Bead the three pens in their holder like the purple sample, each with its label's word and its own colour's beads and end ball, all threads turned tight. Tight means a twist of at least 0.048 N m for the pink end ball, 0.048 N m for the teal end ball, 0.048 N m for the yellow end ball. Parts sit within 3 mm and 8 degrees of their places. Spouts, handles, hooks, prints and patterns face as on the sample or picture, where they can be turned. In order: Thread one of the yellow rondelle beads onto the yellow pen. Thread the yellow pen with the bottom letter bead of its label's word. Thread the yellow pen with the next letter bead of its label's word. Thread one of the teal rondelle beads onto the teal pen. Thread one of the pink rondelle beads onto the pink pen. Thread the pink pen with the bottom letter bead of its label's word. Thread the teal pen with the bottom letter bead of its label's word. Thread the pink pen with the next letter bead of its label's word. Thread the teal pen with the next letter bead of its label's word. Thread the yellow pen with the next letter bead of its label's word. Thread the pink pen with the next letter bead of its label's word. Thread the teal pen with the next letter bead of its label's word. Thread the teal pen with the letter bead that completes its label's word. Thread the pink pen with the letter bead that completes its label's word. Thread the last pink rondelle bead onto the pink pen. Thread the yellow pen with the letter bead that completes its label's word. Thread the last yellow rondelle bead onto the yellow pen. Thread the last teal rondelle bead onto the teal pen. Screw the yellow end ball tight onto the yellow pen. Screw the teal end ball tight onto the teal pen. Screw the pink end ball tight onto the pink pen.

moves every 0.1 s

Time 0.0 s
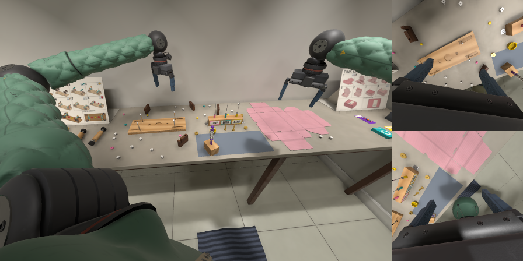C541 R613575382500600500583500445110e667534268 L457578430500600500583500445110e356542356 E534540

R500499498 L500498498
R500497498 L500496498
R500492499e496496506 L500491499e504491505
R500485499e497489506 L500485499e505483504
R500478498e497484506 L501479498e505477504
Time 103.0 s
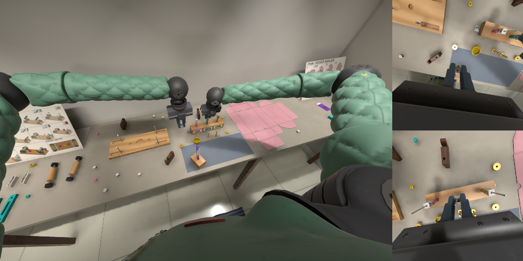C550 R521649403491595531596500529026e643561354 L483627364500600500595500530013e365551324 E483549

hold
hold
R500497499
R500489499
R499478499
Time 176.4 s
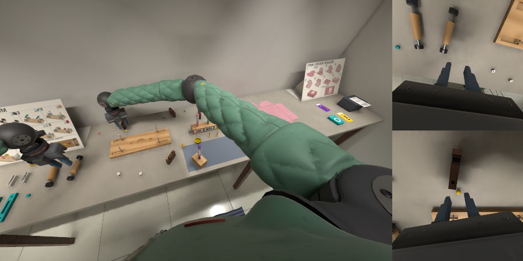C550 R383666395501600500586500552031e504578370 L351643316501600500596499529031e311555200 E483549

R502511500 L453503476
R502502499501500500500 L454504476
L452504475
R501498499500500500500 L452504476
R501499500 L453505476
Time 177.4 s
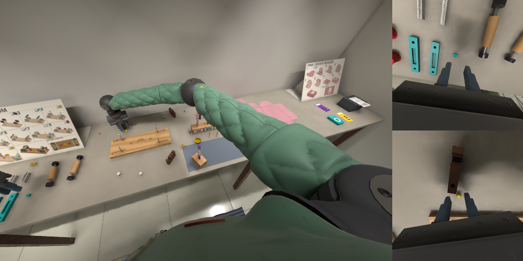C550 R383669396500600500585500553031e503580370 L302658292501600500596499529031e316555175 E483549

L494534496
L499523498
L501510499
hold
L502498499
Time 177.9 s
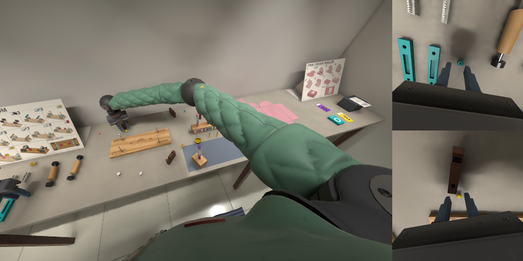C550 R383669396500600500585500553031e504580370 L300670291500600500596500529031e315556178 E483549

hold
hold
hold
R502498499 L502498500
R503498499 L503497500
hold
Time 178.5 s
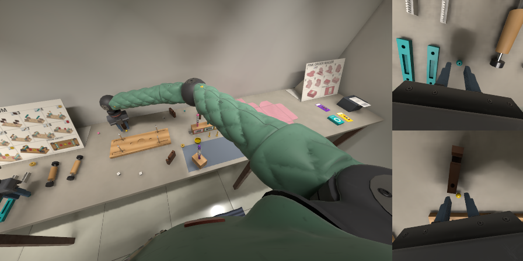C550 R383669396500600500585500553031e504580370 L301670291500600500596500529031e315556179 E483549

hold
hold
hold
R502499499
hold
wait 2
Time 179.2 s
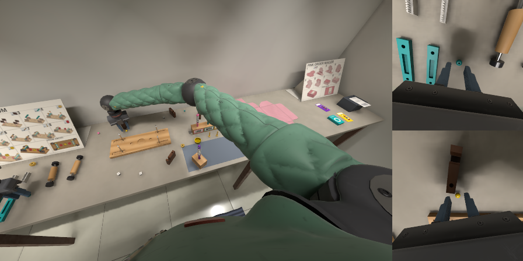C550 R384669396500600500585500553031e504580370 L301670291500600500596500529031e315556178 E483549

hold
R501503500 L502503502500501500500
R501509500 L502508505
R501512500 L502510505
R501509500 L502509502
R501504499 L502505500
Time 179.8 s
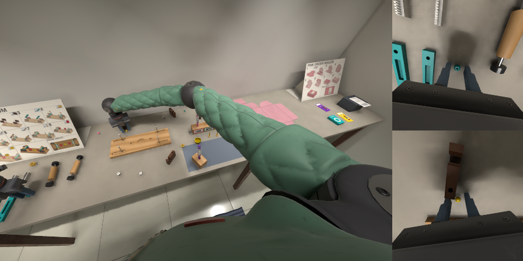C550 R384674396500600500585500553031e503583369 L301674293501600500596500529031e314557182 E483549

hold
R502498499
R502498499500500500477 L501498499500500500479
hold
hold
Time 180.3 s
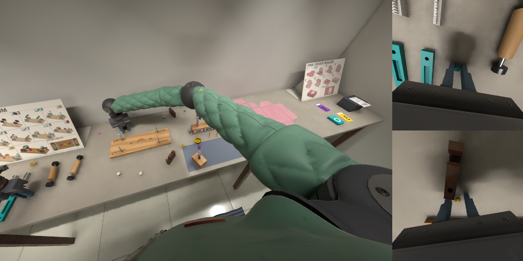C550 R384675396500600500585500553019e503583369 L301675293501600500596499529015e314557182 E483549

L501498499500500500494
hold
hold
R501497500500500500495 L501496500500500500504
R501488500 L501488500
R501477499 L501477499
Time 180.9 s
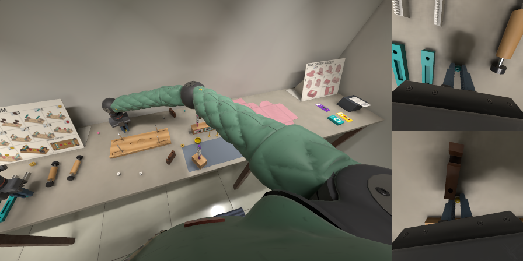C550 R384673396501600500585500553013e503582369 L301673293501600500596499529014e314557182 E483549

R502463499501502501500 L501463498
R503454499500504500500 L503453500
R510450500500505500500 L509449503
R519453501500506500500 L518452508
R535466503499506500500 L530464515499499500500
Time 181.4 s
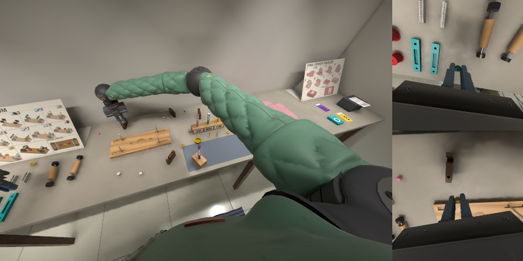C550 R388650397500600501589500546013e511569375 L305650295501600500596499529014e316554175 E483549

R547481504499506500500 L540477521
R554489505500506500500 L546485524
R555492504500505500500 L548487524500500500500
R554492503499505499500 L548487523
R554491503499505499500 L548487523
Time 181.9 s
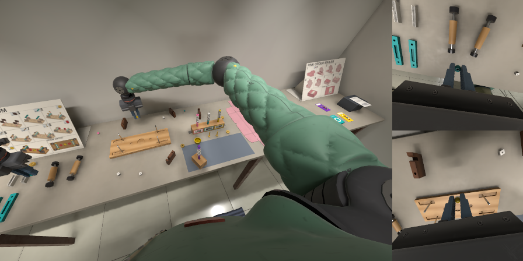C550 R414643398500600500593500536013e539563383 L328641307500600499596500530014e313556185 E483549

R554492503500505500500 L547488522
R554493504500506500500 L547488523e493501541
R553492504499506499500 L547488523e494499542
R555492504499505499500 L548486525e495499545
R553493504500505500500 L547488523
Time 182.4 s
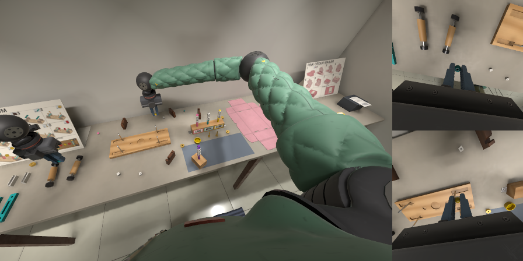C550 R443640401500600500596500527013e567560385 L353635320500600500596500530014e310556204 E483549

R554491504500506500500 L548488523
R554491503500506500500 L547488523
R554491503500506500500e543494493 L547487523e502499551
R553492503500506500500 L546488522500499500500
R553492504499506500500 L541488520
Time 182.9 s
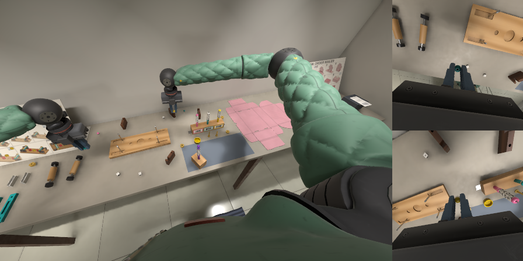C550 R472636403500600500599500516013e595556380 L378629333500600499595500530014e310555228 E483549

R554491504499506499500 L533491516
R554491504500507499500 L523493511
R552491503500507500500e540497484 L511496504
R554491503500507500500e540496482 L504498500
R552492503500506500500e538497481
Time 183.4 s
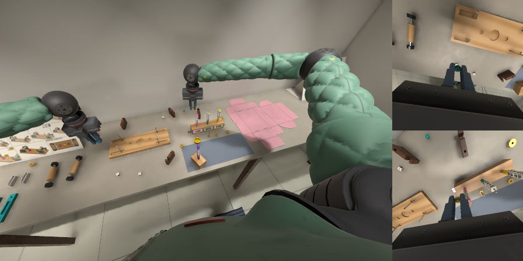C550 R500631405500600500600500503013e621553370 L388626338500600500595500530014e311556239 E483549

R553492504500506500500
R554492505500507500500
R554493505500507500500
R552492504500506500500
R547493503500506499500e527498480
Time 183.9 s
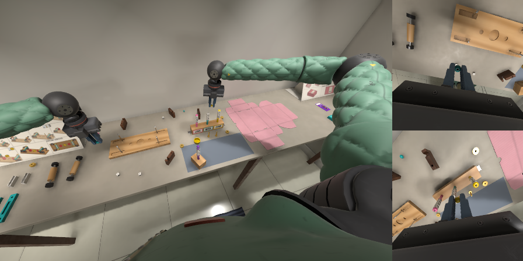C550 R529628408499600500600501491013e643553356 L388627338500600500595500530014e310556239 E483549

R536497502500505499500e519499485
R520501500e508502494
R509502500e501503500
Re496502503
hold
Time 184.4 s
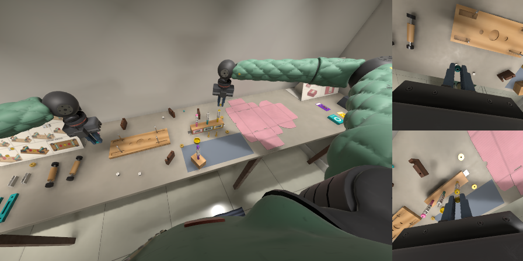C550 R539628409500600500599500487013e650552350 L388627339500600499595500530014e310556240 E483549

R500498499500501500500
hold
hold
hold
R500499499
R499499499 L499499499
